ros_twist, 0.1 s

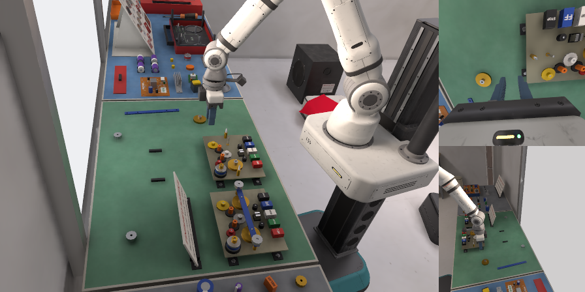R 459 -210 69, -1 1 -100, 18 98 1, 26. Base. Camera 852 659 730, -35 -69 -63, -92 37 10

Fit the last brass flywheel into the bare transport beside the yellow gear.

twist: {linear: {x: 0.003, y: -0.208, z: -0.043}, angular: {x: 0.00, y: 0.00, z: 0.00}}
gripper: {position: 0.026}
cmd_vel: {linear: {x: 0.000, y: 0.000}, angular: {z: 0.00}}
